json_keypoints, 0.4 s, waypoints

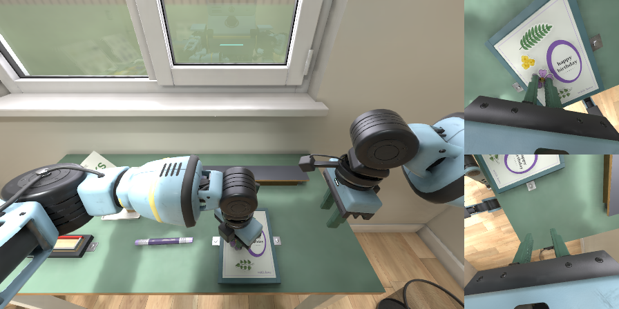R 440 -223 142, 0 0 -100, 100 -9 0, 36. L 433 -12 27, 1 0 -100, -71 -71 -1, 15. Base. Camera 224 0 499, 77 0 -64, 0 -100 0
{"right": {"points": [439.6, -223.1, 262.0, 411.7, -220.7, 142.0, 467.5, -225.7, 142.0]}, "left": {"points": [431.5, -11.8, 147.1, 420.3, -24.2, 27.0, 444.8, 0.2, 27.2]}, "base": [0.0, 0.0, 0.000]}

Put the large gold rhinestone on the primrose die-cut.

{"right": {"points": [439.6, -223.1, 261.9, 411.8, -220.7, 141.9, 467.6, -225.7, 142.0]}, "left": {"points": [431.3, -11.8, 155.4, 420.3, -24.2, 35.3, 444.7, 0.4, 35.5]}}
